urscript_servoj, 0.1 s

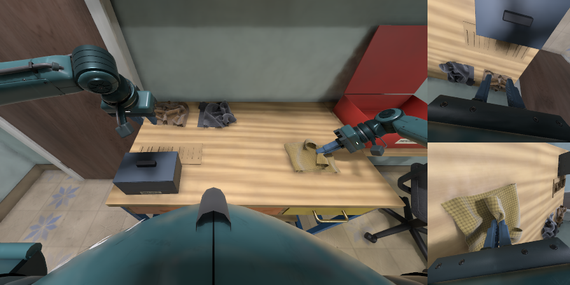R joints 69 65 -90 59 133 -78 -18, 469 -418 824, 1 64 -77, 0 77 64, 4. L joints 101 55 -96 123 73 -80 70, 464 204 987, 43 1 -90, -1 100 0, 32. Torso joints 367. Base. Head 0 49. Camera 107 0 1292, 66 0 -75, 0 -100 0
servoj([1.2049, 1.1309, -1.5689, 1.0263, 2.3235, -1.3585, -0.3228]) # right
rq_move(246) # right
servoj([1.7653, 0.9604, -1.6771, 2.1400, 1.2783, -1.3968, 1.2223]) # left
rq_move(181) # left
set_torso([0.367])
set_base([0.000, 0.000, 0.0000])
set_head([-0.0012, 0.8511])

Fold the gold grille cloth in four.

servoj([1.1887, 1.1207, -1.5622, 0.9950, 2.3444, -1.3716, -0.3493]) # right
rq_move(255) # right
set_base([0.000, 0.000, 0.0001])
